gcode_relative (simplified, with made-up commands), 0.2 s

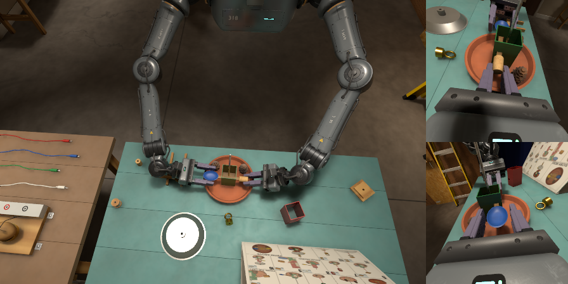R 607 -121 71, 3 98 -18, 100 -3 0, 54. L 610 22 61, -2 -86 -50, -100 2 0, 21. Base. Camera 953 -59 995, -47 -7 -88, -9 100 -3

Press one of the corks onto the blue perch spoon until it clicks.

T1 G91 G1 X0.0 Y0.0 Z0.0 A0.0 B0.0 C0.0 S31.7
T2 G91 G1 X0.0 Y0.0 Z0.0 A0.0 B0.0 C0.0 S13.0
